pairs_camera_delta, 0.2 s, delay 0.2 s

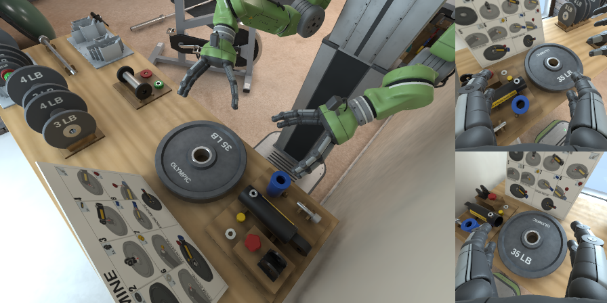R -51 -147 595, -24 96 10, -97 -25 7, 126, tips 18 -74 147, 18 74 147, -18 74 147, -18 -74 147. L 148 -17 530, -82 42 39, -19 -84 51, 126, tips 18 74 147, 18 -74 147, -18 -74 147, -18 74 147. Base. Camera 653, 7 -53 -84

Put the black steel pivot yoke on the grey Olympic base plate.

R: position x=-1 y=-1 z=+1 rotation rx=+0.0 ry=+0.1 rz=-0.1 thumb thumb_x=+0 thumb_y=+0 thumb_z=+0 index index_x=+0 index_y=+0 index_z=+0 middle middle_x=+0 middle_y=+0 middle_z=+0 ring ring_x=+0 ring_y=+0 ring_z=+0 | L: position x=-1 y=-1 z=+0 rotation rx=-0.1 ry=+0.1 rz=-0.1 ring ring_x=+0 ring_y=+0 ring_z=+0 | base forward=+18 left=-63 turn_left=+12.3
